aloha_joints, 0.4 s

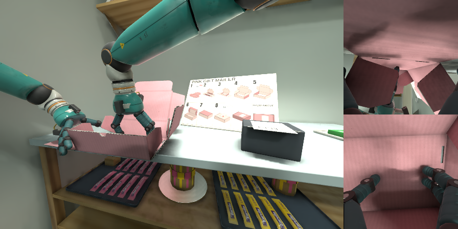R joints 134 -1 -96 52 -80 76 -11, 496 221 821, 21 -3 -98, 2 -100 3, 77, tips 0 -47 145, 12 47 147, -12 47 146. L joints 90 100 -91 88 -16 59 -17, 488 364 813, 15 -76 -64, 98 18 1, 126, tips 0 102 126, 12 -102 129, -12 -101 130. Torso joints 365. Base. Head 14 8. Camera 181 21 948, 96 24 -14, 24 -97 0
[1.570, 1.746, -1.590, 1.542, -0.279, 1.030, -0.291, 1.00, 0.000, 0.102, 0.126, 0.012, -0.102, 0.129, -0.012, -0.101, 0.130, 2.336, -0.020, -1.679, 0.899, -1.392, 1.318, -0.197, 0.61, 0.000, -0.047, 0.145, 0.012, 0.047, 0.147, -0.012, 0.047, 0.146, 0.365, 0.000, 0.000, 0.000, 0.244, 0.140]

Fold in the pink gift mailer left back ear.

[1.594, 1.636, -1.565, 1.406, -0.323, 1.175, -0.318, 1.00, 0.000, 0.101, 0.127, 0.012, -0.101, 0.130, -0.012, -0.102, 0.129, 2.310, -0.050, -1.701, 0.863, -1.400, 1.316, -0.209, 0.71, 0.000, -0.055, 0.145, 0.012, 0.047, 0.147, -0.012, 0.055, 0.148, 0.365, 0.000, 0.000, 0.000, 0.244, 0.140]
